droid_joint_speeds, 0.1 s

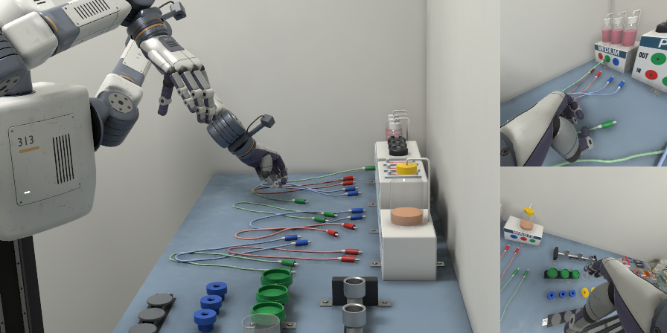R joints 125 8 -79 95 -91 101 -93, 444 76 345, 0 0 -100, 100 0 0, 96, tips 15 -12 123, 21 106 124, 4 106 125, -13 107 122, -28 104 102. L joints 46 130 -86 134 34 -56 155, 231 623 37, 41 12 -90, 27 -96 0, 6, tips 18 -32 107, 18 -62 108, 7 -43 74, -10 -40 66, -21 -39 59. Torso joints 623. Base. Camera 1456 -972 614, -62 74 -25, 78 63 -5

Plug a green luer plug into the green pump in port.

[0.00, 0.01, 0.01, 0.02, 0.00, 0.00, 0.01, 0.00, 0.000, 0.000, 0.000, 0.000, 0.000, 0.000, 0.000, 0.000, 0.000, 0.000, 0.000, 0.000, 0.000, 0.000, 0.000, 0.01, 0.01, -0.01, 0.03, -0.02, -0.02, 0.02, 0.93, 0.000, 0.000, 0.000, 0.000, 0.000, 0.000, 0.000, 0.000, 0.000, 0.000, 0.000, 0.000, 0.000, 0.000, 0.000, 0.000, 0.000, 0.000, 0.00]
